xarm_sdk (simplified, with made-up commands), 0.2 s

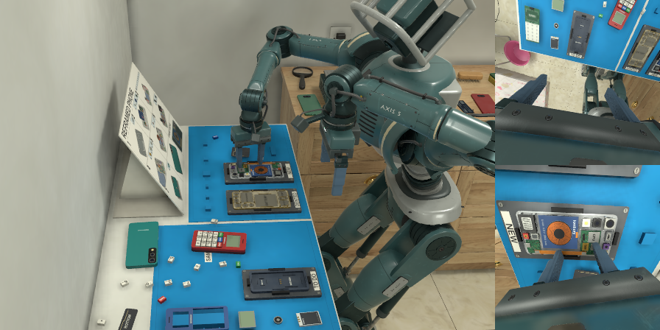R 400 -157 30, 0 0 -100, 96 27 0, 56. L 276 311 320, 0 0 -100, 0 -100 0, 110. Base. Camera 556 1293 1032, -8 -82 -57, -100 8 3
right.set_servo_cartesian([399.7, -157.2, 29.5, 179.8, 0.0, 105.7])
right.set_gripper_position(432)
left.set_servo_cartesian([276.5, 311.3, 319.5, 180.0, 0.0, 0.0])
left.set_gripper_position(850)
base.move(0.0, 0.0, 0.0)

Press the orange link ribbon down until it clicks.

right.set_servo_cartesian([399.2, -157.3, 9.3, 179.9, 0.0, 105.9])
left.set_servo_cartesian([276.7, 311.3, 319.3, 180.0, 0.0, 0.0])
base.move(-0.1, 0.0, 0.0)
